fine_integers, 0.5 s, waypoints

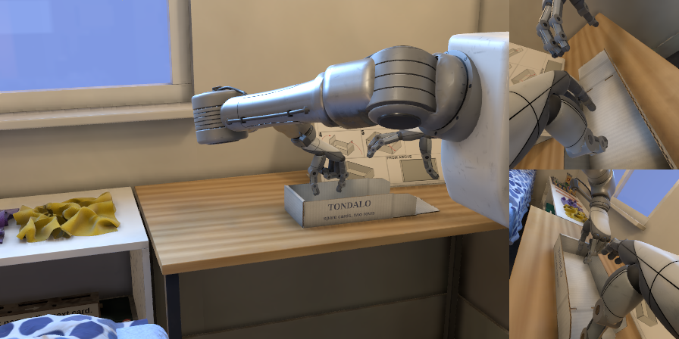R 598 -78 884, 7 28 -96, 51 81 27, 104, tips 6 -34 118, 25 138 116, 6 139 116, -12 137 114. L 659 99 834, 5 -1 -100, -8 100 -2, 30, tips 13 -19 134, 16 -83 135, 7 -47 80, -11 -43 71. Base. Camera -709 713 1305, 92 -28 -27, -29 -96 -1
59762,-7788,88427,-8420,-29781,-4560,10370,623,-3399,11826,2497,13819,11581,642,13874,11633,-1158,13738,11408,65872,9858,83426,-1280,30861,-247,3006,1343,-1900,13368,1646,-8330,13500,696,-4723,7984,-1074,-4336,7093,0,0,0

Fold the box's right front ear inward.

57832,-11915,88085,-3426,-31277,-5115,10370,604,-2959,12086,2492,13416,11945,641,13418,12010,-1157,13517,11629,65945,9068,78434,-1523,31375,-334,3825,1231,-1329,13371,1644,-8869,13502,696,-4725,8016,-1072,-4334,7054,6,3,0
